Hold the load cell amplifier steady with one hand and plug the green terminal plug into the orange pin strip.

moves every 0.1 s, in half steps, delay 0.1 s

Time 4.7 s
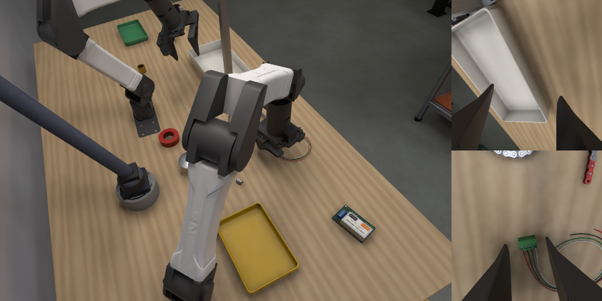C550 R518659383499600496573503568044 L462631456531593522406525524075

R503506495497500501495
R505506498
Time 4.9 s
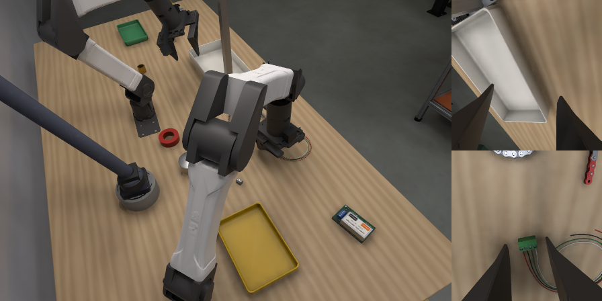C550 R518659383499600496573504568044 L462631456531593522406525524075

R507502499497500501479 L500500496500502500500
L498496476501508498500
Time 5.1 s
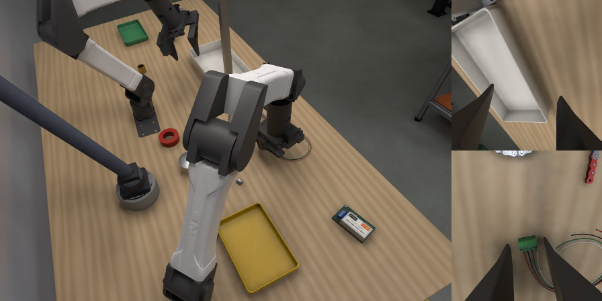C550 R518659382498600495573504568039 L462631456531593522406525524075

R504500500500500500480 L493494448503518495500
L486496407507538488500
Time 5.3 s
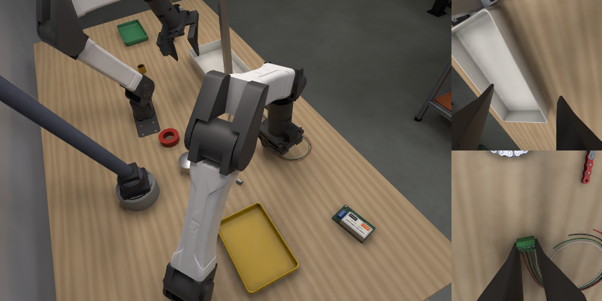C550 R519659383498600495574504568020 L462630455531593521407526525075

R504500498 L480500376509556484500
R510484494504502498500 L480504369507570483500
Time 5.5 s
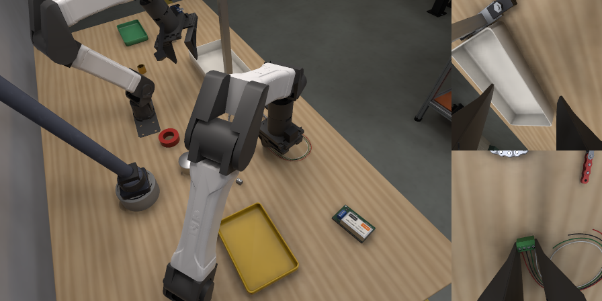C550 R519659383498600496574504568019 L461630447537591520411528535075

R523464492507500495500 L484506374505578487500
R550440477518478489500 L496504390503582490500
